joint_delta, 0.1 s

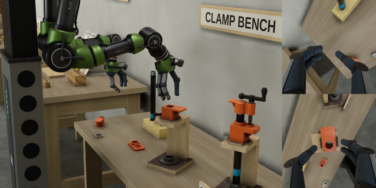R joints 2 -21 125 11 -64 141, 407 -244 303, 11 -22 -97, -87 -50 2, 61, tips 0 -40 146, 12 38 147, -12 38 147. L joints 20 -11 102 12 -105 15, 413 313 204, 41 12 -91, -73 -55 -40, 32, tips 0 25 145, 12 -24 146, -12 -24 146. Torso joints 799. Base. Camera -356 -1674 736, 39 88 -26, 91 -41 0

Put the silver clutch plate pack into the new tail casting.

R499500497500503500501t500500500i500500500m500500500 L500500498500502500501t500500500i500500500m500500500 T512 B500500500
